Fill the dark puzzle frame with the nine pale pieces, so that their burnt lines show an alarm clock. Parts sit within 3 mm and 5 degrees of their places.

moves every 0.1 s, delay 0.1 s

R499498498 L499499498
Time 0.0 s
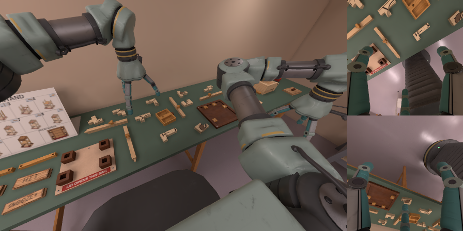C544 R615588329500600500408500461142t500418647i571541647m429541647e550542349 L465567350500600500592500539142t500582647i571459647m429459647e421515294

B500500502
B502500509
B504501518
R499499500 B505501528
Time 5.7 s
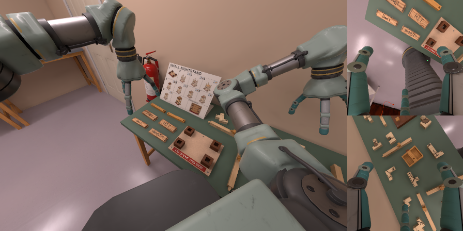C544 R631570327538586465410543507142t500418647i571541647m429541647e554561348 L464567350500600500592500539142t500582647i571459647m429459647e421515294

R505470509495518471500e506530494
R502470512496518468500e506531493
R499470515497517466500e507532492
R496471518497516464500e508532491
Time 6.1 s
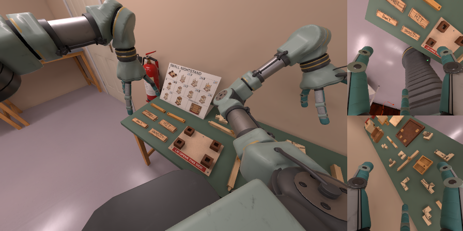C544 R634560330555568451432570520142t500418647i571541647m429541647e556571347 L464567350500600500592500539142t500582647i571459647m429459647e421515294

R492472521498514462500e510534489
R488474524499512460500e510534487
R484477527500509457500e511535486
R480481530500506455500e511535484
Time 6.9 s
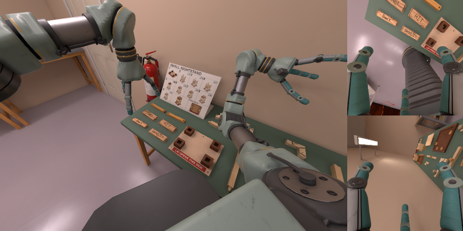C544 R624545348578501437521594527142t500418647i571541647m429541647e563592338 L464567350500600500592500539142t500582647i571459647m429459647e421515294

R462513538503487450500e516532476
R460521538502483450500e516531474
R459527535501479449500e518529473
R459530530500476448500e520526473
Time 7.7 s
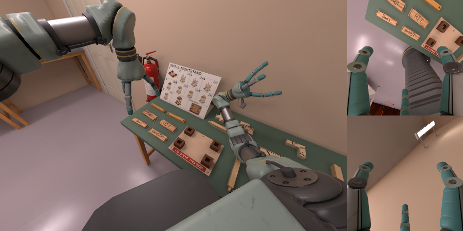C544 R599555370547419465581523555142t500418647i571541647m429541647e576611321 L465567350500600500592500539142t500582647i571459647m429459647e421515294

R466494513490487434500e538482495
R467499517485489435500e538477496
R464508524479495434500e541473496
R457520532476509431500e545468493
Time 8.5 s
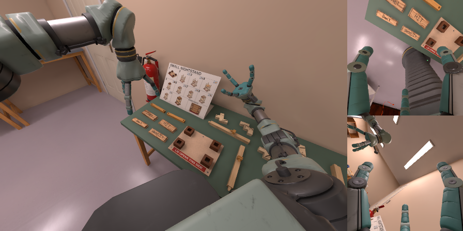C544 R569564387422437505553439559142t500418647i571541647m429541647e603597314 L464567350500600500592500539142t500582647i571459647m429459647e420515294

R468543520529532450500e531466489
R476546517533528450500e528467488
R485549513535523450500e526466488
R493550510536518449500e524465488
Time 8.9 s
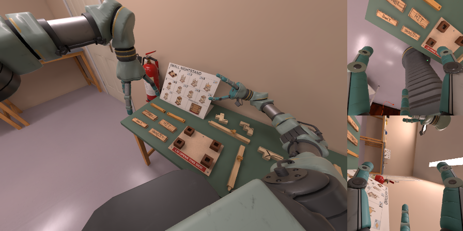C544 R559580395405482525523405520142t500418647i571541647m429541647e614586310 L464567350500600500592500539142t500582647i571459647m429459647e420515294

R502550507537514449500e522464489
R510548504537510450500e520464488
R516544502537507450500e518464488
R521538500536504452500e516463488
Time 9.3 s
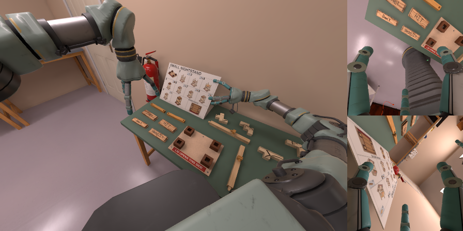C544 R559598399411521541468407480142t500418647i571541647m429541647e622574306 L464567350500600500592500539142t500582647i571459647m429459647e420515294

R524525500535503455500e514463489
R526505504533504461500e512462490
R524474512531507471500e511462492
R519448519527509484500
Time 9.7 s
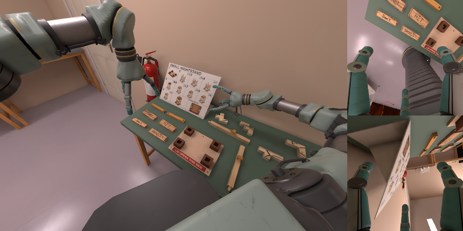C544 R567606400429542557430446453142t500418647i571541647m429541647e627562302 L464567350500600500592500539142t500582647i571459647m429459647e420515294

R510441519522506493500
R499456512517498495500
R489483502513488490500e496509509
R482509494509480483500e492517515
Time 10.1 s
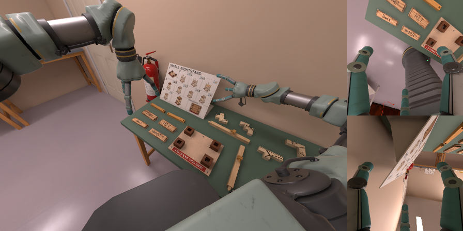C544 R571590407436534569423467445142t500418647i571541647m429541647e629553300 L464567350500600500592500539142t500582647i571459647m429459647e420515295

R480527489507475478500e489518519
R480536487505473476500e486519522
R482538486503473475500e484517524
R486537487502473475500e483514523
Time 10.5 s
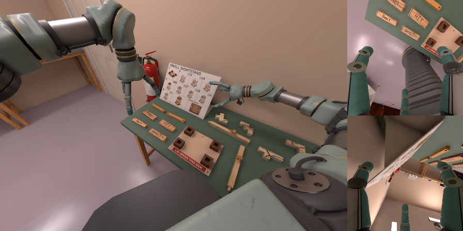C544 R564599404428545554436488424142t500418647i571541647m429541647e627558304 L464567350500600500592500539142t500582647i571459647m429459647e420515295

R490535488501475474500
R495532489500476475500
R498529490500477475500
R502525492499479476500e481503523
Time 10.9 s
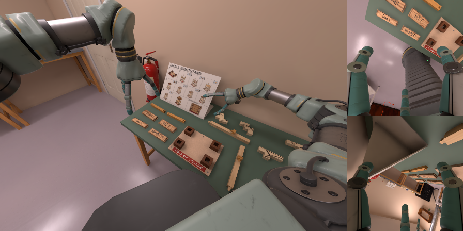C544 R561611399431564534459504409142t500418647i571541647m429541647e622561311 L464567350500600500592500539142t500582647i571459647m429459647e420515294

R505521493499480476500e481499523
R509516495498482476500e481496522
R512511497498484477500e481495522
R513507498497485478500
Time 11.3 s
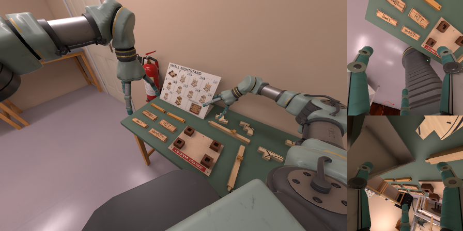C544 R564619397444581519482511402142t500418647i571541647m429541647e617561317 L464567350500600500592500539142t500582647i571459647m429459647e420515294

R515504499497487479500
R516501500497488480500
R517497500497490481500
R517494501497491482500
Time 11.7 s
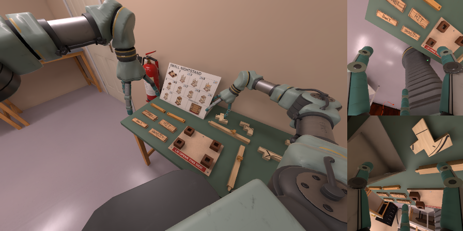C544 R569621397462592510499510400142t500418647i571541647m429541647e612559323 L464567350500600500592500539142t500582647i571459647m429459647e420515294

R516491501497493484500
R516490502498494485500
R515489501498495486500
R514488501498496487500
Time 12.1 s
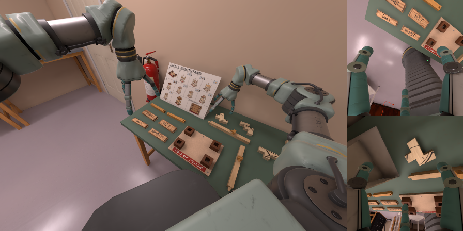C544 R575619398479598504509506401142t500418647i571541647m429541647e608556327 L464567350500600500592500539142t500582647i571459647m429459647e420515294

R513488501498497488500
R512488501498497489500
R510488501498498491500
R508489500499498492500
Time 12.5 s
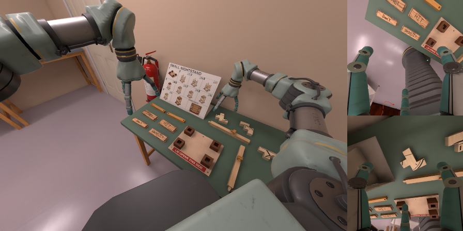C544 R580616399491600501513502401142t500418647i571541647m429541647e605553329 L464567350500600500592500539142t500582647i571459647m429459647e420515294

R507490500499499494500
R505492500500499495500
R504493499500500496500
R502495499
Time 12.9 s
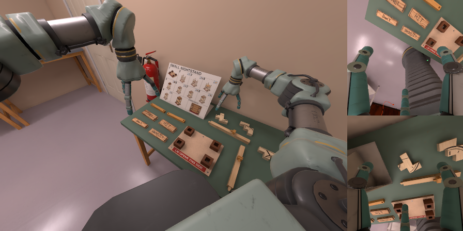C544 R583614399498600500514501401142t500418647i571541647m429541647e603551330 L464567350500600500592500539142t500582647i571459647m429459647e420515294

hold
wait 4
R499497497
R499496496
hold
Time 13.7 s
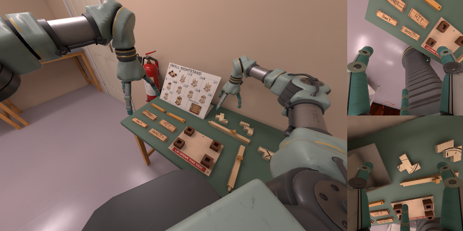C544 R583613399500600500514500401142t500418647i571541647m429541647e603551331 L464567350500600500592500539142t500582647i571459647m429459647e420515294

hold
hold
hold
R499503499t500508500i493496500m507496500
R499510499500499500500t500512500i490494500m510494500
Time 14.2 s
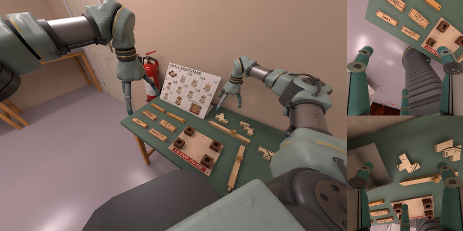C544 R583612399500600500514500401142t500418647i571541647m429541647e604550330 L464567350500600500592500539142t500582647i571459647m429459647e420515294

R499524499t500511500i490494500m510494500
R499536498t500509499i491495499m509495499
R500544498t500506500i491495500m509495500
R500546498500500500500t500505500i490495500m510495500
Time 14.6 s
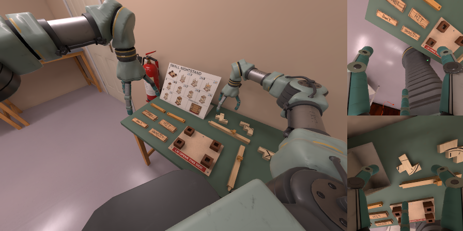C544 R583619399500600500515500401121t500431647i559534647m441534647e603553331 L464567350500600500592500539142t500582647i571459647m429459647e420515294

R500538498t500505500i490494500m510494500
R499527498t500507500i490494500m510494500
R499514498t500508500i490494500m510494500
Rt500508500i490494500m510494500
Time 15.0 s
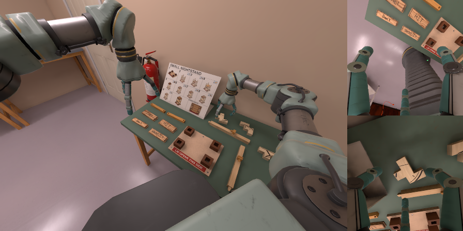C544 R583632399500600500515500401098t500438647i547527647m453527647e601559331 L464567349500600500592500539142t500582647i571459647m429459647e420515294

Rt500508500i490494500m510494500
Rt500508500i490494500m510494500
Rt500509500i489494500m511494500
Rt500511500i494497500m506497500
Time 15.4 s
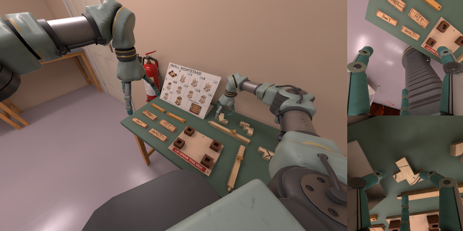C544 R583634399500600500515500401074t500448647i536521647m464521647e601560331 L464567349500600500592500539142t500582647i571459647m429459647e420515294

Rt500518500i498499500m507496500
Rt500515500
hold
Rt500504500
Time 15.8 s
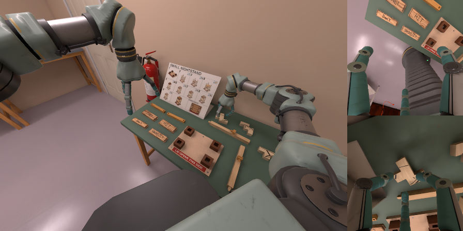C544 R583634399500600500515500401052t500466647i531518647m472516647e601560331 L464567350500600500592500539142t500582647i571459647m429459647e420515294

hold
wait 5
R500501499
R500504500
R501509500
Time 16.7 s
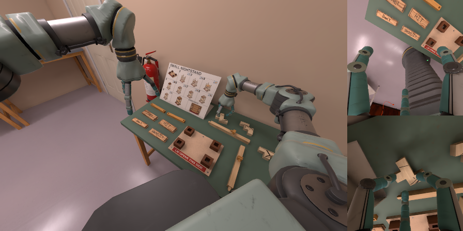C544 R583635399500600500515500401048t500470647i531518647m474515647e601560331 L464567350500600500592500539142t500582647i571459647m429459647e420515294

R502514501
R502518500500501499500
R502519500
R501516499
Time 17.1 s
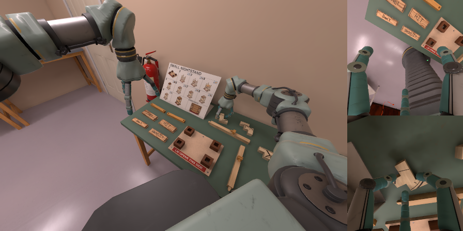C544 R584640399500600500515500401048t500470647i531518647m474515647e600563332 L464567350500600500592500539142t500582647i571459647m429459647e420515294

R500511499
hold
hold
hold
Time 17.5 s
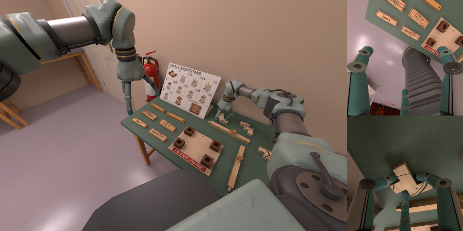C544 R584644400501600500514499401048t500470647i531518647m474515647e598565333 L464567349500600500592500539142t500582647i571459647m429459647e420515294

hold
Rt500509500i494496500m505497501
hold
Ri493496500m506496500
Rt500504500i494497500m507496499
Rt500503499i493496499m507496498
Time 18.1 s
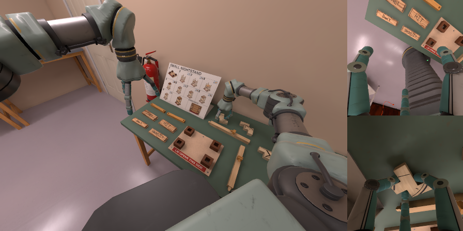C544 R584644400501600500514500401036t500477647i526515647m478513648e598565333 L464567350500600500592500539142t500582647i571459647m429459647e420515294

Rt500505499i492495499m508495498
Rt500506498i491495498m509495497
Rt500507497i490494497
Rt500508496i490494496m511495496
Rt500509495
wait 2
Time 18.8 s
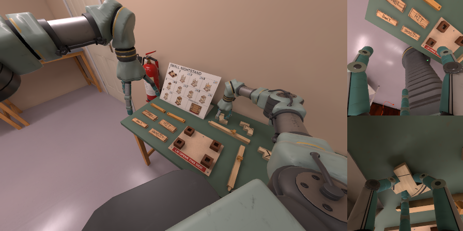C544 R584644400501600500514500401032t500478647i524514648m480511648e598565333 L464567350500600500592500539142t500582647i571459647m429459647e420515294

hold
R499492498
R499483498
R499470498
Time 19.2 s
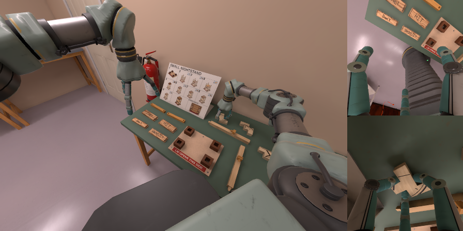C544 R584643400501600499514499401032t500478646i524514648m480512648e598565333 L464567350500600500592500539142t500582647i571459647m429459647e420515294

R498461497500502500500
R495461495500512500500
R493467493500525500500
R490474492500536500500
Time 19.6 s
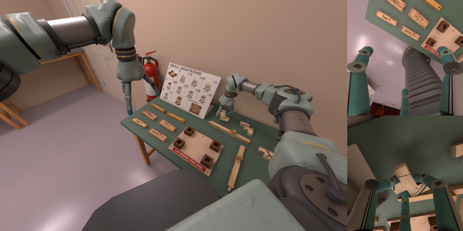C544 R583634399500600500511500401032t500479646i524514648m480512648e601560332 L464567349500600500592500539142t500582647i571459647m429459647e420515294

R487479490500543500500
R484484488500546500500
R483486487500547500500
R481489486500547500500
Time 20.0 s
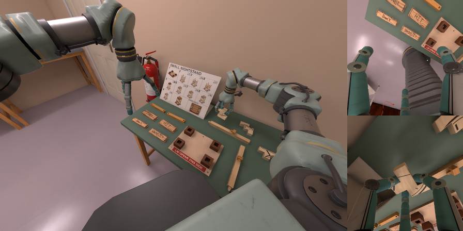C544 R580627397500600500469500405032t500479646i524514648m480512648e603558330 L464567350500600500592500539142t500582647i571459647m429459647e420515294

R480491485500547500500
R480493485500547500500
R480495485500547500500
R480496485500548501500
